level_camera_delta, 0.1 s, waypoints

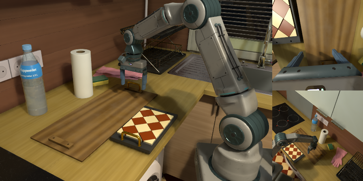R -5 462 1039, 0 100 -1, -87 1 49, 101. Base. Camera 559, 1 43 90, 100 -2 0

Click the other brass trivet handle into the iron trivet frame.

R501503533501499500500 B500500500
